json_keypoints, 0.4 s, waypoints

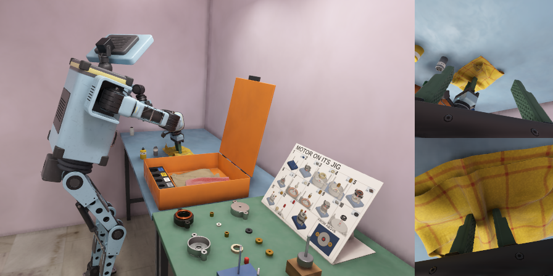R 537 61 15, 18 -1 -98, 2 100 0, 28. L 423 305 195, 20 -37 -91, 88 47 1, 90. Base. Camera -284 -1569 642, 52 81 -28, 85 -53 5
{"right": {"points": [515.8, 61.4, 133.5, 536.8, 36.6, 15.5, 537.7, 84.5, 15.3]}, "left": {"points": [399.2, 349.3, 303.9, 471.9, 330.8, 195.3, 374.7, 279.3, 194.8]}, "base": [0.0, 0.0, 0.000]}

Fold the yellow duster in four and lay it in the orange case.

{"right": {"points": [516.5, 61.2, 129.5, 537.1, 40.4, 11.6, 537.8, 77.9, 11.1]}, "left": {"points": [399.8, 349.5, 303.7, 472.4, 330.9, 195.0, 375.2, 279.4, 194.5]}, "base": [-0.1, -0.1, 0.000]}
